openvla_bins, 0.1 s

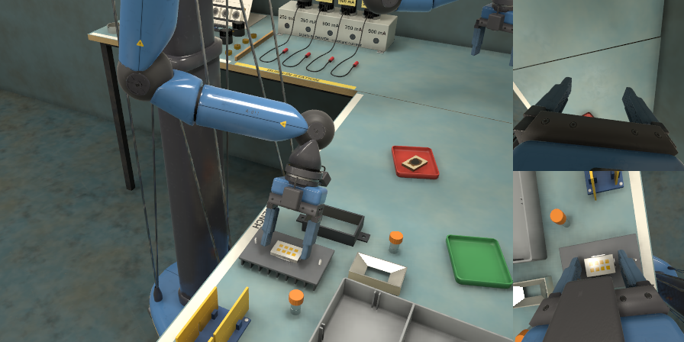R 56 141 964, -22 97 13, -90 -25 37, 71. L 620 -302 1327, 5 82 56, 65 40 -65, 94. Base. Camera 712, 0 -82 -57

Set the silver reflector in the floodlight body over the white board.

133 122 123 132 128 122 210 128 128 128 128 128 128 255 128 128 128
